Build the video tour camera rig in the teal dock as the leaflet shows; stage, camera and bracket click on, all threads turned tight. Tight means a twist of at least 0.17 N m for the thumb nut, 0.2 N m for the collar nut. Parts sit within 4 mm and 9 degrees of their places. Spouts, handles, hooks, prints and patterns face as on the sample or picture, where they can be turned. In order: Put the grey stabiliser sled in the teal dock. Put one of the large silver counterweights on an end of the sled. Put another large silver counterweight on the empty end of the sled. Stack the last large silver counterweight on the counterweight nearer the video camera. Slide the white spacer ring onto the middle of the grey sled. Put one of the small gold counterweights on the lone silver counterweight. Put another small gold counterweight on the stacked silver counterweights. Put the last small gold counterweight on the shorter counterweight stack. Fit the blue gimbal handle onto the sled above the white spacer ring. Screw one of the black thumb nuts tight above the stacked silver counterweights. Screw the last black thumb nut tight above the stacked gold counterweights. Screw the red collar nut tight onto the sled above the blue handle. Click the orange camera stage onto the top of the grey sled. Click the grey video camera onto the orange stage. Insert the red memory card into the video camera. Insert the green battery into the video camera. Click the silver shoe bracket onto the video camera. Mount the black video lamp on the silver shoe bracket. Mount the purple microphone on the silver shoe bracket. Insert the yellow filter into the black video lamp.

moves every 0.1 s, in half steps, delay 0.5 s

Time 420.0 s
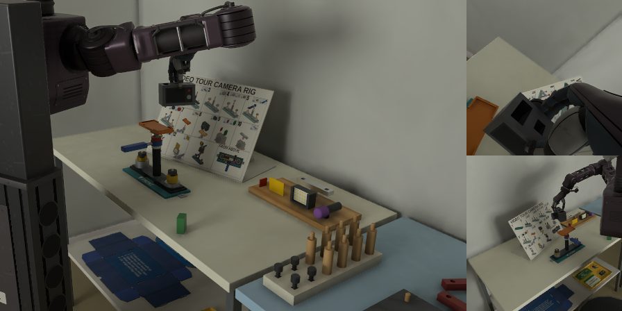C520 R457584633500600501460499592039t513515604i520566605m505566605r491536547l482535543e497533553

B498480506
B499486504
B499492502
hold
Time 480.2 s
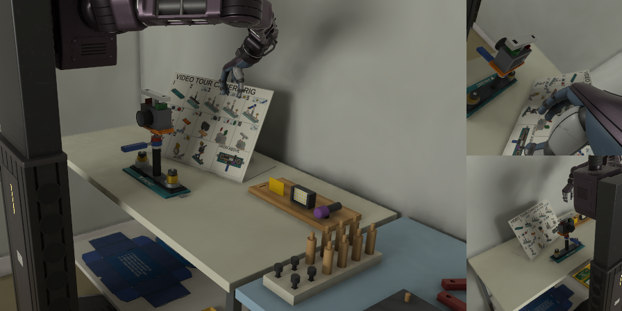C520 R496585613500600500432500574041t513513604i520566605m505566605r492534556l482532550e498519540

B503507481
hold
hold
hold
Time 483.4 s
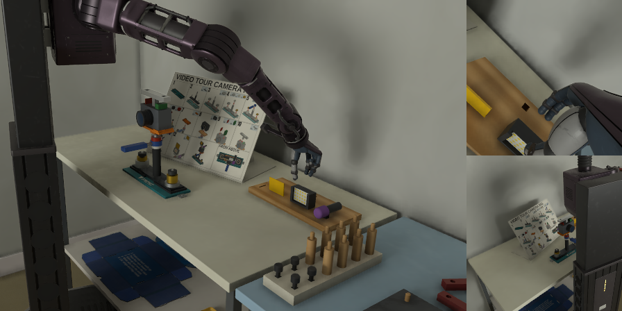C520 R546634579499600500577501564041t513513604i520566605m505566605r492534556l482532550e485544541

hold
hold
R497496502
hold
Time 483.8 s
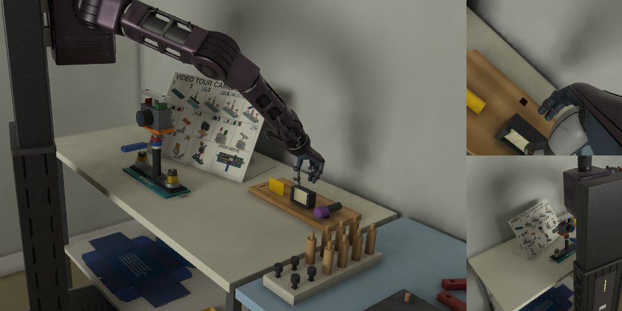C520 R548637578499600500579501561041t513513604i520566605m505566605r492534556l482532550e485548543

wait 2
R499516498501500497500
R501534497t500504500i500496500m500497500
R499540498t500505500i500498500
R497532499t500503500i500497500m500497500
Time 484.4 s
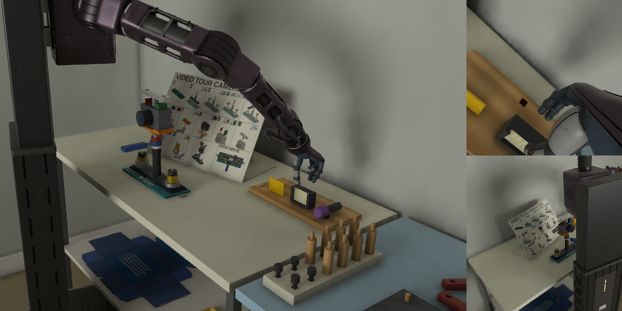C520 R548637579499600500579501561041t513513604i520566605m505566605r492534556l482532550e485548543

R496518500t500506499i500497499m500497499r500500499l500500499
R498506501t499500500i500499500m500499500r500501500l500501500
Rr500501500
Rt500503501i500497501m500496501r500500501l500500501
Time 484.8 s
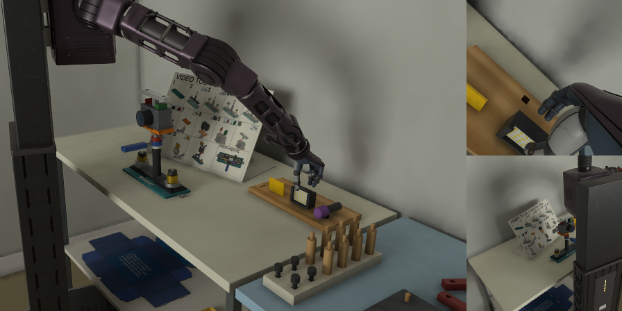C520 R548641578500600500579500561038t513514604i520564605m505564605r492534556l482532550e484552544

Rt500504500i500496500m500495500
Rt500505500i500495500m500495500
Rt500505500i500494500m500494500r500500499
Rt500504500i500495500m500495500
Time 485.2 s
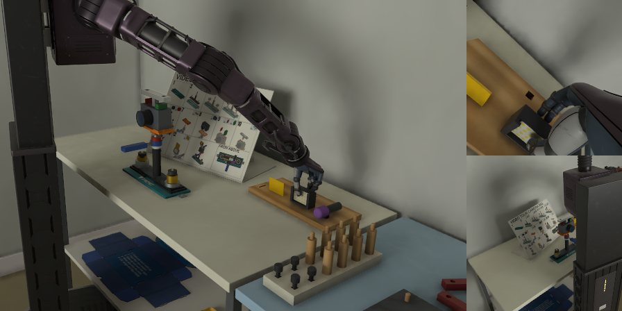C520 R548644578500600500579500561031t513518604i520562605m505562605r492534555l482533550e483558546

Rt500504500i500494500m500495500
Rt500499500i500494500m500499500
Rt500504499i500498499m500498499
Rt501511497i499496499m500495498r500500499l500500498
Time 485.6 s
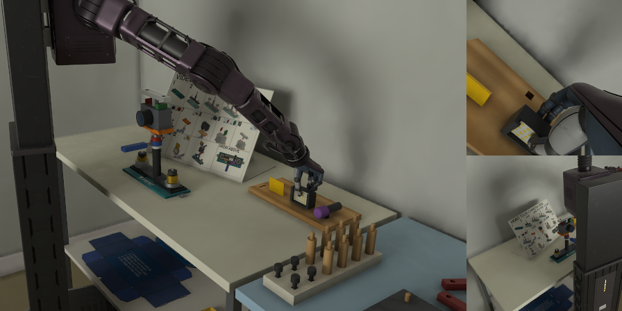C520 R548644578500600500579500561024t513522604i520558605m505557605r492534556l482533550e483558546

Rt502519494i499495497m500492496r500500497l501500498
Rt502520493i499492497m500491496
Rt502519494i499491497l501500498
Rr500500498
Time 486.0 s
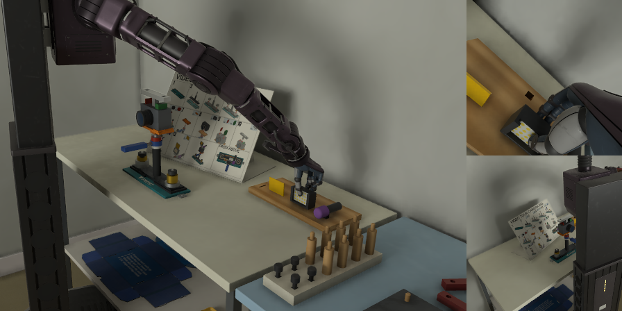C520 R548644578500600500579500561019t513522605i520553606m505554606r492534555l482533550e483558546

Rr500500498l500500498
Rr500500498l500500498
hold
R496496500r500500498l500501498
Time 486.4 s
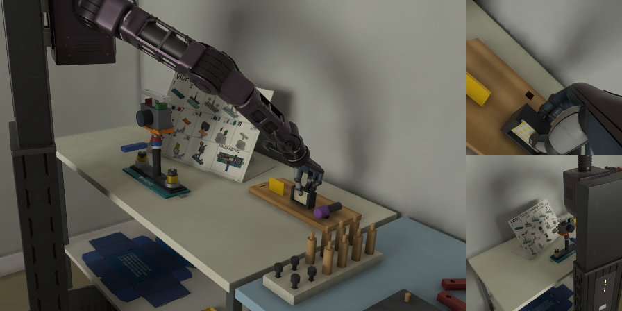C520 R548644578500600500579500561016t513525604i520553605m506553605r492534553l483533548e483558546

R496492500
R498486501
R499478503r500501498l500501498
R499470503
R498462501
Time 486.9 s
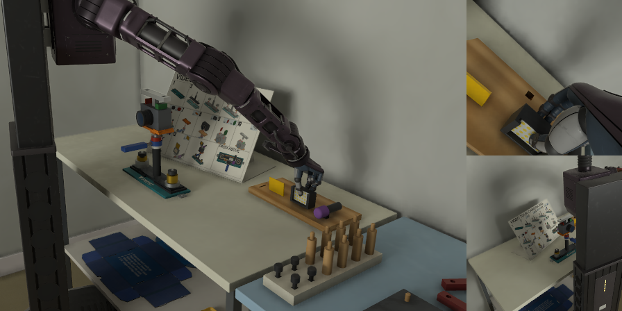C520 R548644578500600500579500561016t513525604i520553605m506553605r492534550l482533546e483558546

R502444503
R508422505r499501499l500501500
R514402508
R517394509
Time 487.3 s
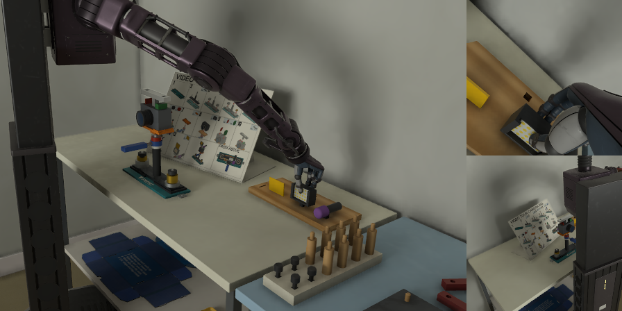C520 R548642578500600500579500561016t513525604i520553605m506553605r492534548l482534544e483555545

R521390511e498438478
R521392511e493460474
R524390509e491460477
R522388510
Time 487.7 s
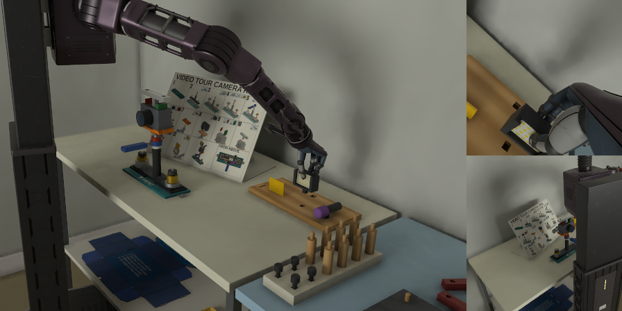C520 R550630578501600500579499561016t513525604i520553605m506553605r492535547l482535543e486545542

R521388511
R521390511
R521392511
R521390511e502458511
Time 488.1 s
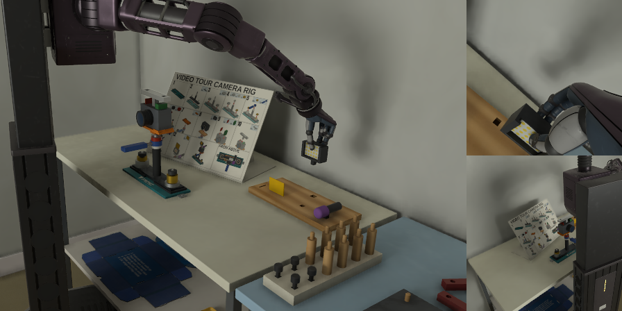C520 R554609580500600500579500561016t513525604i520553605m506553605r491535547l482535543e486532538

R521392511502500499500e501460513
R523392512e503462521
R521406511e507468526
R518426510
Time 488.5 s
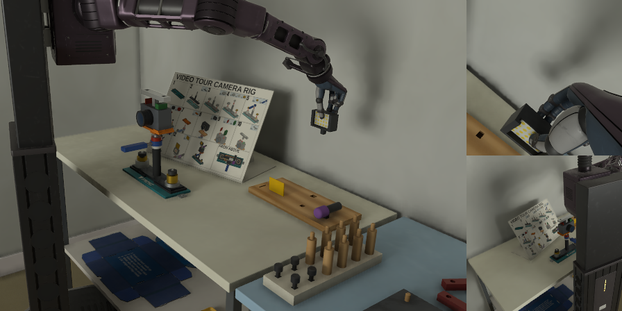C520 R559587582500600500579500561016t513525604i520553605m506553605r491535547l482535543e486523537

R511456507
hold
hold
hold
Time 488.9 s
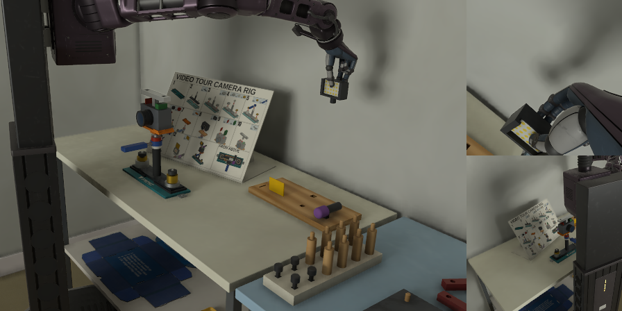C520 R564567583501600501579499561016t513525604i520553605m506553605r491535547l482535543e486516539

R496498500
hold
B497503500
B492507500
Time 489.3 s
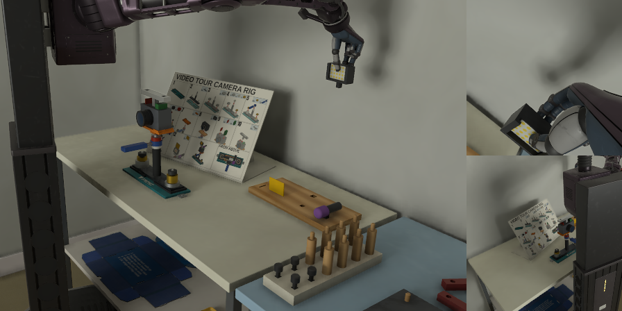C520 R566559585501600501579499561016t513525604i520553605m506553605r491535547l482535543e487512544

B487513500
B481518500
R490494503499500498500 B476523500
B470528500
B467532499
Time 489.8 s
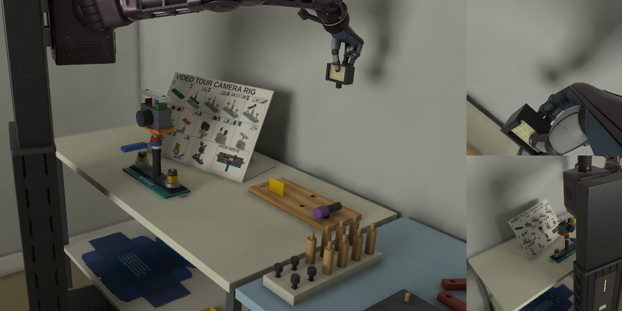C520 R566560585501600501579499561016t513525604i520553605m506553605r491535547l482535543e486512544

R497498502 B463536499
B459539500
B455543500
B454545500
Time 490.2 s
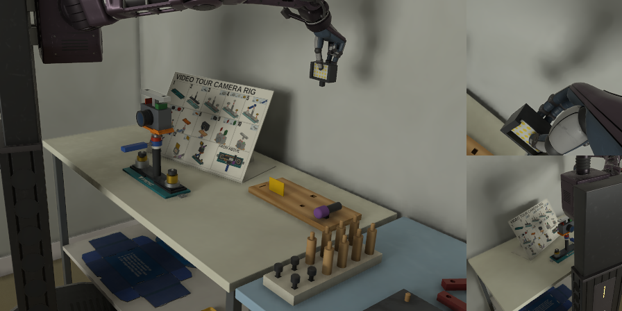C520 R554559589501600501579499561016t513525604i520553605m506553605r491535547l482535543e476512547

B451547500
B449548500
B449548499
B449549499
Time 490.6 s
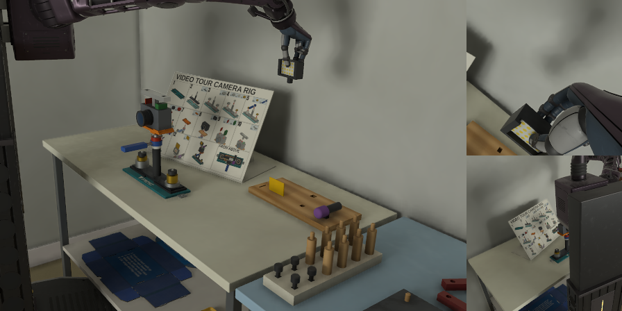C520 R532559598501600500579499561016t513525604i520553605m506553605r491535547l482535543e455512555

B450549500
B450548500
B452546500
B454544500
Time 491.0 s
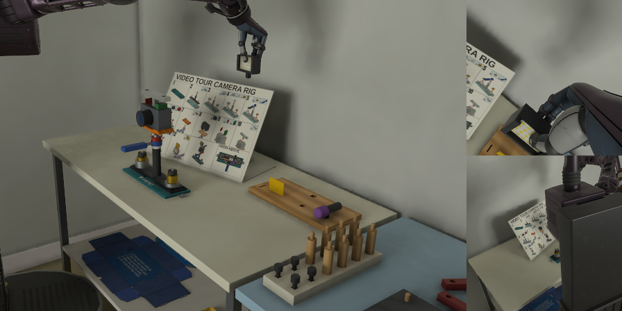C520 R504559608501600500579499561016t513525604i520553605m506553605r491535547l482535543e428512566

B457541499
B460539499
B463536500
B467531500
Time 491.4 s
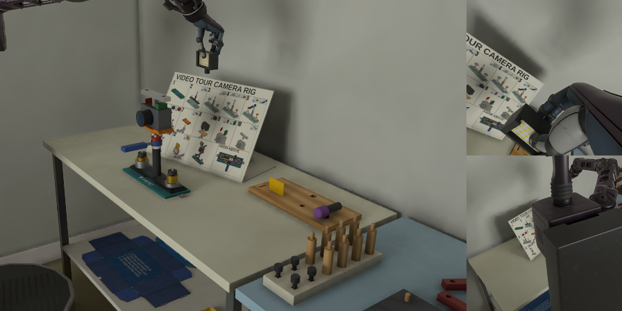C520 R475559620501600500579499561016t513525604i520553605m506553605r491535547l482535543e400512577

B472526500
Rt503518494r500501500 B477522500
B483517500
B488512500
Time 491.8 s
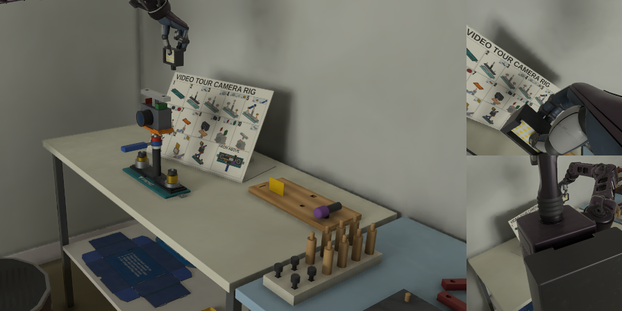C520 R451559628501600501579499561016t513525604i520553605m506553605r491535547l482535543e375512587

B493506500
hold
R500500500
hold
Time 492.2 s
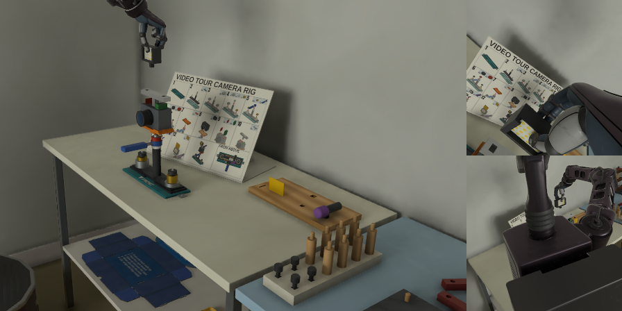C520 R436559634501600500579499561016t514525604i520553605m506553605r491536547l482535543e358512593

hold
hold
hold
hold
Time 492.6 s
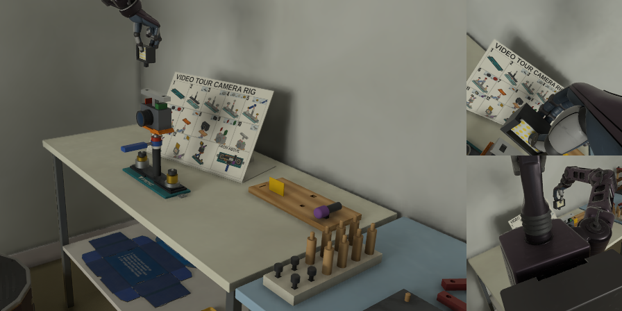C520 R433559635501600500579499561016t514525604i520553605m506553605r491536547l482536543e354512595

hold
R498512501
R497528502
R497548499
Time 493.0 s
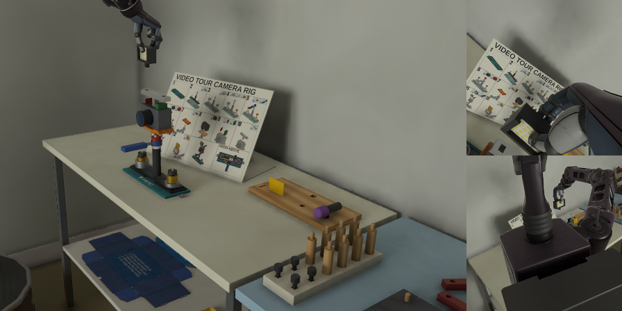C520 R434559636501600500579499561016t514525604i520553605m506553605r491536547l482536543e354512595

R496560498
R496560498
R497544499
R498522501
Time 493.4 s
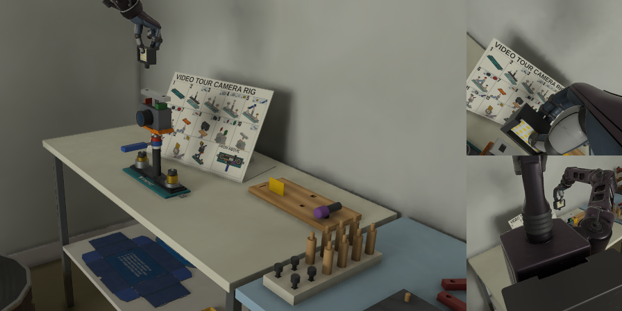C520 R434561635501600500579499561016t514525604i520553605m506553605r491536547l482536543e354513595

R497506502
hold
Rt501518494
hold
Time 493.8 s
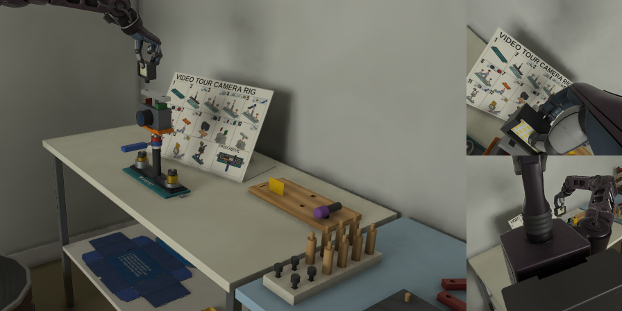C520 R434572635501600500579499561016t514525604i520553605m506553605r491536547l482536543e355518594

R497500499500494500500
R496506500500488500500
R494512501499486498500
R496514500
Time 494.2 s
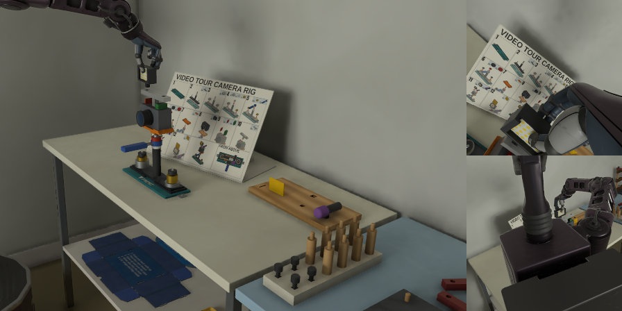C520 R434574635501600500579499561016t514525604i520553605m506553605r491536547l482536543e355520594

R496510500
hold
hold
hold
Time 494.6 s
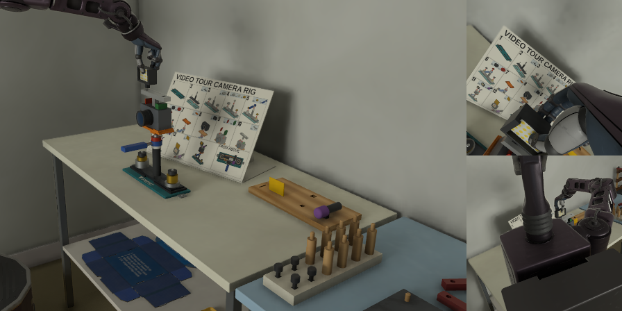C520 R434575635501600500576499565016t514525604i520553605m506553605r491536547l482536543e355521594

R497504499t502527489i498486495m499487495
R497508499t503533484i497483493m499484492
R497512502
R497510502t504533484i497483493m498483492
R497506502
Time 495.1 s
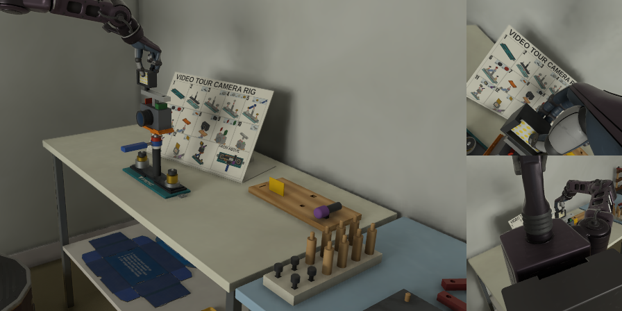C520 R433577635502600500575499566016t514525604i520553605m506553605r491536547l482536543e355522594

hold
hold
hold
R497502499
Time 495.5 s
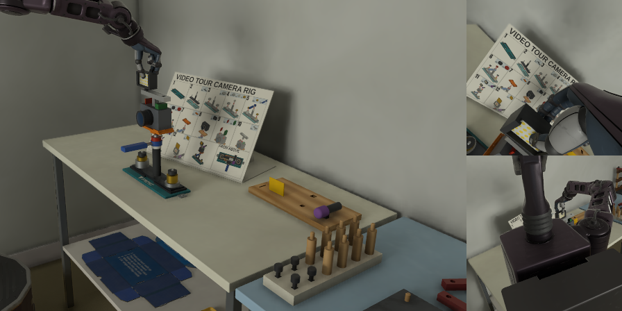C520 R433579635502600500575499566015t513525604i520553605m507553605r491536547l482536543e355523594

R497500499t504526489i497487495m500487494
Rt501509498i499496499m500495499
Rt500499500i500501500m500501500
Rt500497500i501503500m499503500
Rt500495500i501505500m499505500
R498500501t500487500i500514500m500514500r500498502l501498502
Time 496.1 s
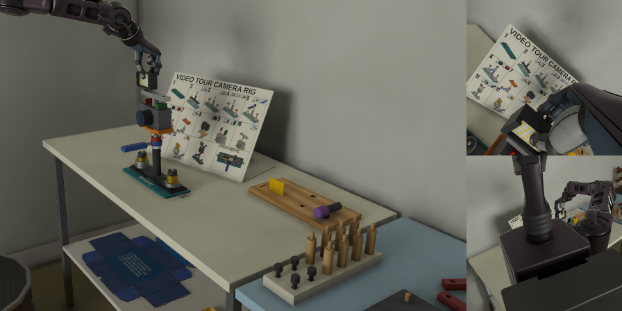C520 R433579635502600500575498566015t513525604i521552605m505553605r491536547l482536543e355523595

Ri499512500m501512500r500497503l500499502
Rt500493500i498507500m501507500r500500504l500499503
Rr500500503l500499502
Rr500500502l501498503
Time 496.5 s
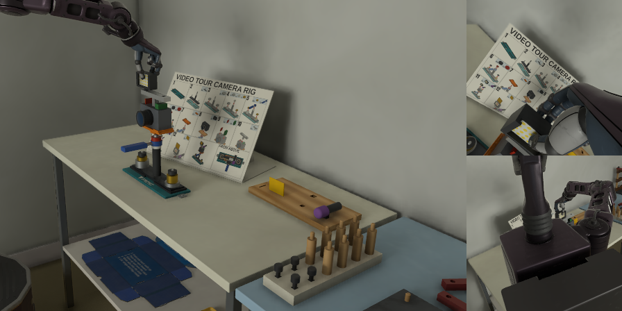C520 R433579635502600500575499566020t513523604i522555605m504555606r491536547l482536543e355523594

R497496502r500500502l501498503
R497484502r500500502
R494470501e498480497
R486450504500498500500r500500502e494468490
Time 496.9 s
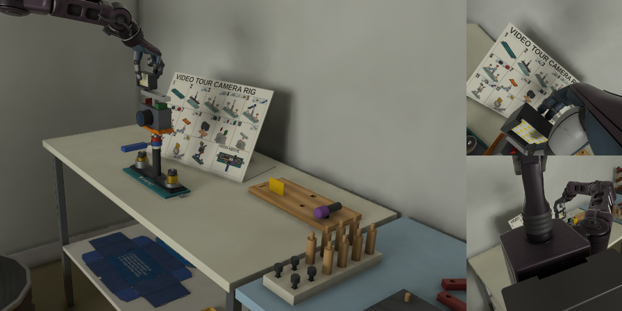C520 R433579635502600500575499566043t512512605i520567605m505567606r491534550l481534546e355523594

R473438509500494500500t500501500m500499499l500501501e491464482
R446440519500486500500e480462463
R419448525500480500500t500502500i500499500m500499500r500500501
R403458528499476503500t500501500
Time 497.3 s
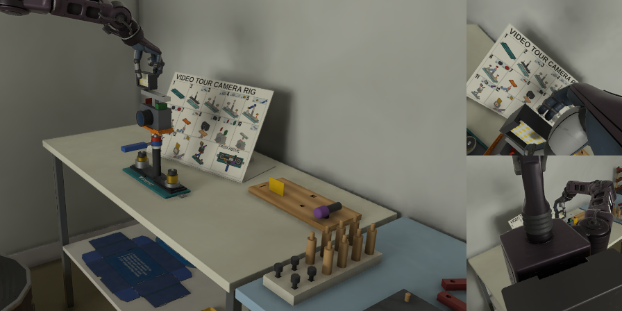C520 R434577635502600500575499566042t512512605i520566605m505566606r491534553l482532549e355523594

R399462530499476503500t500501500
R400466532499476503500
R405472532501476502500
R422488526501480502500
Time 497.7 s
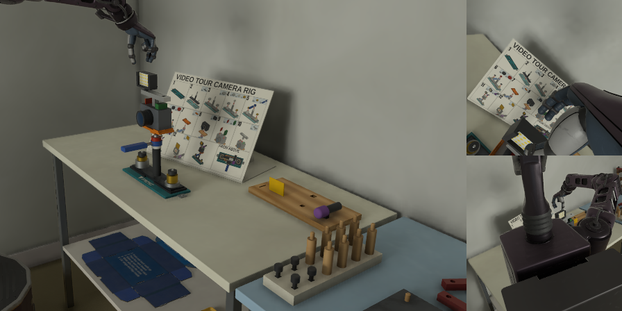C520 R427567637502600500571498571041t512513605i520566605m505565605r491534555l482533550e353516590

R444502520501486502500e488496484
R469506511498492501500
hold
hold
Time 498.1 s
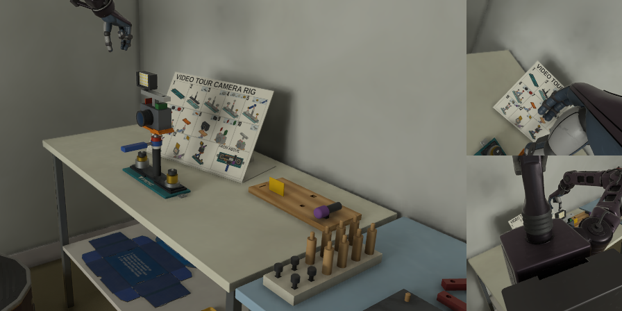C520 R408559643501600500558499581040t513513605i520565605m505565606r492534555l482533550e346511580

hold
hold
hold
B501499500
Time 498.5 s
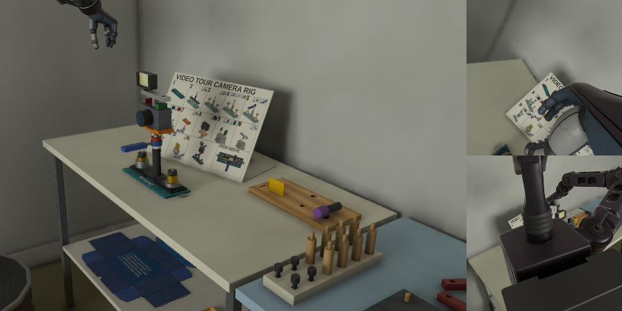C520 R398559646501600500551500586039t513514605i520565605m505565606r492534555l482533550e343510576

B503496501
B505491502
B508486503
B512481504
B515477505
B517473506
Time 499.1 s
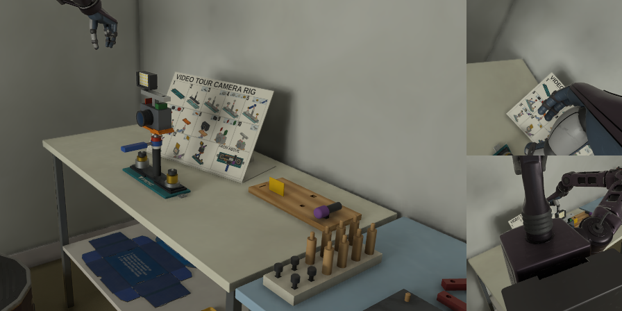C520 R398559646501600500551500586039t513514605i520565605m505565606r492534555l482533550e344510576

B519469507
B522464508
B524461509
B526457509
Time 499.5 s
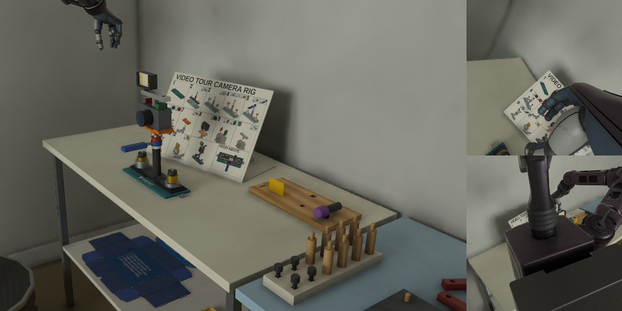C520 R403559643501600500550500586039t513514605i520565605m505565606r492534555l482533550e349510573

B528454510
B531451511
B533449512
B534446512
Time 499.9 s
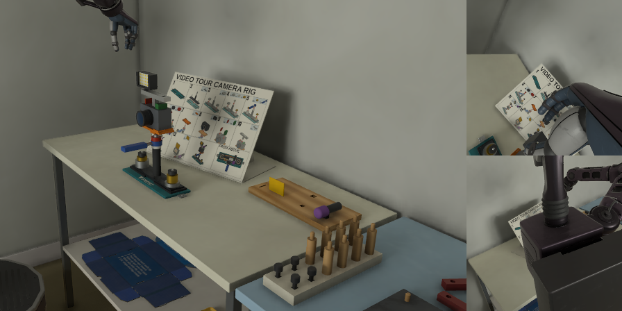C520 R417559638501600500549500587039t513514605i520565605m505565606r492534555l482533550e364510566

B535443513
B536442513
B538440513
B538439513
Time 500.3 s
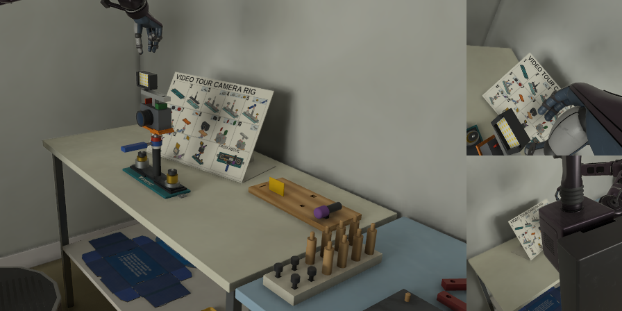C520 R436559629501600500546500589039t513514605i520565605m505565606r492534555l482533550e386510556

B538439514
B539438514
B540438514
B539439513
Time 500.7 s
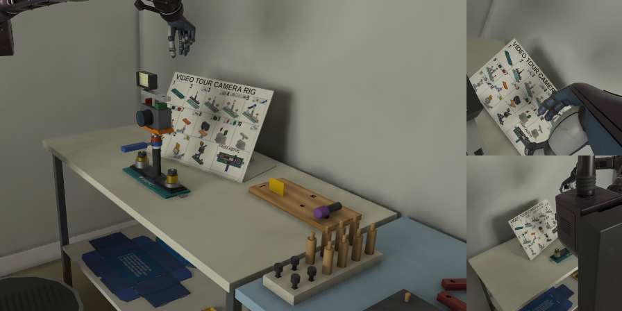C520 R460559619501600500542500591039t513514605i520565605m505565606r492534555l482533550e413510545

B538439513
B538439514
B537441514
B535443513
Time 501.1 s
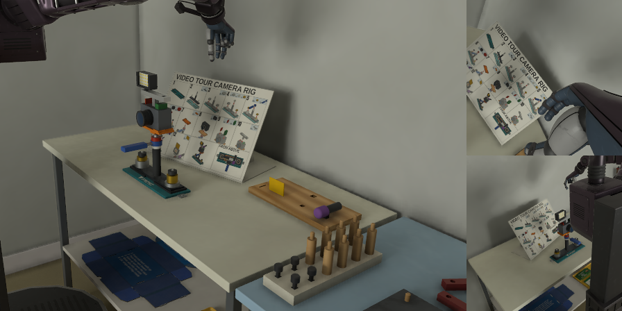C520 R488559610501600500539500592039t513514605i520565605m505565606r492534555l482533550e443510533

B534445512
B533448511
B532450511
B529453510
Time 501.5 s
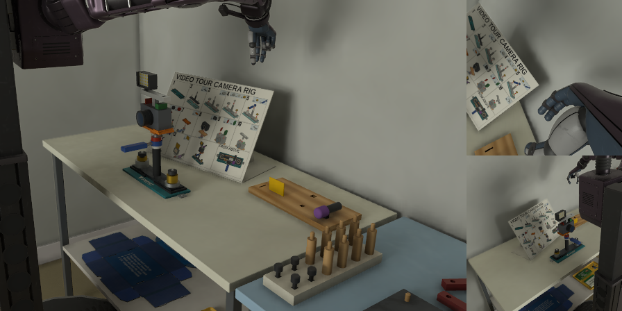C520 R515559602501600500535500594039t513514605i520565605m505565606r492534555l482533550e474510523

B527456510
B525460509
B523463508
B520467507
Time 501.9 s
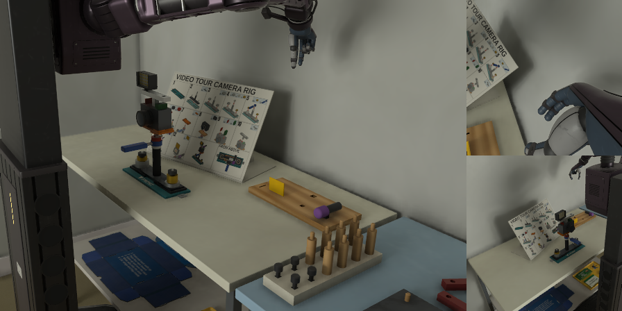C520 R540559595501600500531500595039t513514605i520565605m505565606r492534555l482533550e502510515

B517472506
B515476505
B512480505
B509485504
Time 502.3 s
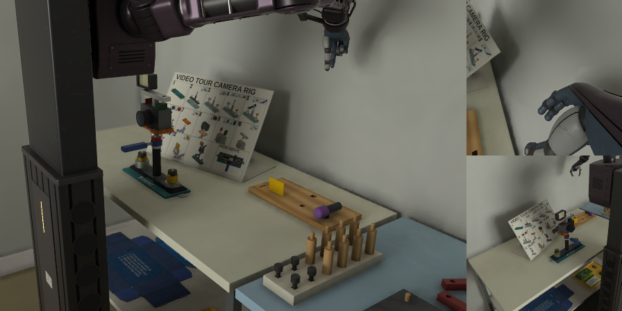C520 R561559590501600500528500596039t513514605i520565605m505565606r492534555l482533550e524510509

B506490502
B504495501
hold
hold
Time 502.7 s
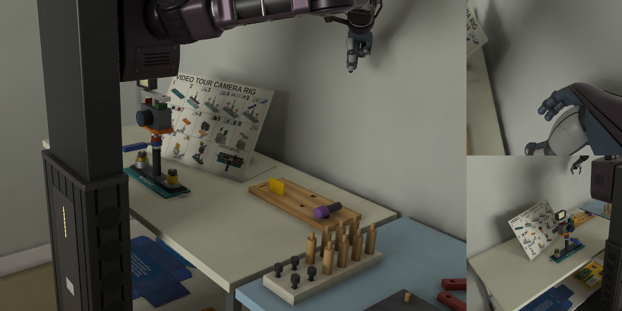C520 R574559588501600500526500596039t513514605i520565605m505565606r492534555l482533550e539510506

hold
hold
hold
hold
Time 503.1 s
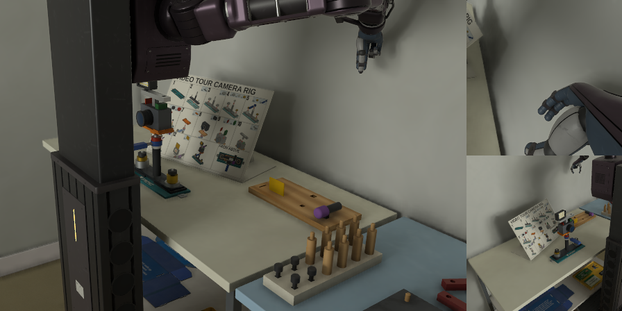C520 R579559587501600500526500597039t513514605i520565605m505565606r492534555l482533550e545510505

hold
hold
R492498495500494500500
R488504488500486500500
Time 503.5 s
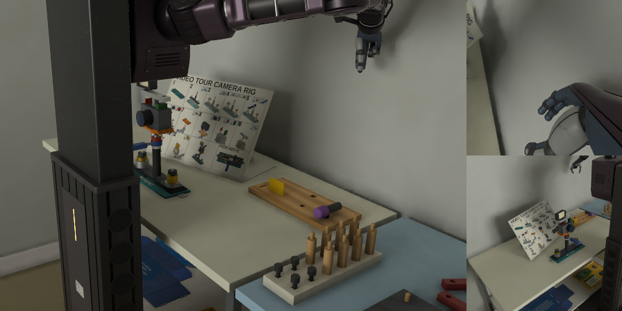C520 R579559587501600500526500597039t513514605i520565605m505565606r492534555l482533550e545510505

R484538477500478500500
R478578471500470500500
R475604466500466500500
R475608466500466500500
R476606468500466500500e500538493
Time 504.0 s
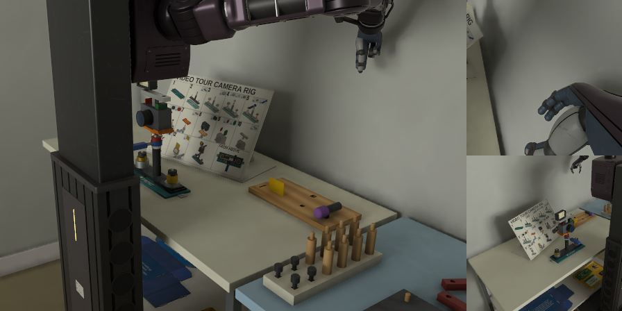C520 R579559587501600500525500597039t513514605i520565605m505565606r492534555l482533550e545510505

R475608466498466501500
R473608467500464500500
R475608466500464500500
R475608466500464500500
